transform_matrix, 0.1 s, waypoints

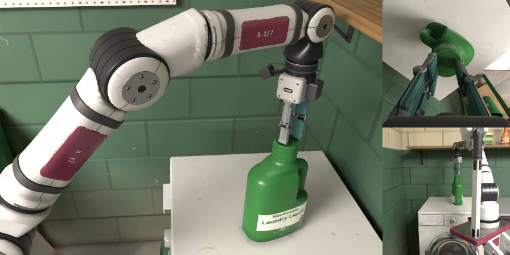R 827 -279 1159, 0 0 -100, -100 -1 0, 29. Camera 214 -530 1574, 63 56 -54, 66 -75 0
matrix: 0.006 -1.000 0.001 0.827 -1.000 -0.006 0.001 -0.279 -0.001 -0.001 -1.000 1.159; gripper: 0.029

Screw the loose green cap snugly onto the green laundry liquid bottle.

matrix: 0.007 -1.000 0.003 0.826 -1.000 -0.007 -0.001 -0.280 0.001 -0.003 -1.000 1.133
